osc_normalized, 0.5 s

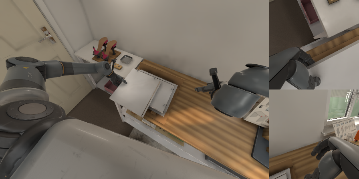R 469 -216 1095, 49 29 -82, 52 -86 1, 50, tips 17 14 124, 27 80 125, 6 81 124, -16 81 121. L 540 245 852, 8 -88 -48, -10 -48 87, 14, tips 17 -33 122, 25 -65 124, 6 -62 125, -14 -63 120. Base. Head 18 57. Camera 119 23 1475, 52 17 -84, 31 -95 0

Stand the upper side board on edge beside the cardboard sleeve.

[0.000, 0.000, 0.000, 0.000, 0.000, 0.000, -0.05, 0.000, 0.000, 0.000, 0.000, 0.000, 0.000, 0.000, 0.000, 0.000, 0.000, 0.000, 0.000, -0.014, -0.065, 0.592, 0.418, -0.088, 0.004, 1.00, 0.000, 0.000, 0.000, 0.000, 0.000, 0.000, 0.000, 0.000, 0.000, 0.000, 0.000, 0.000, 0.000, 0.000, 0.000, 0.000, 0.000]
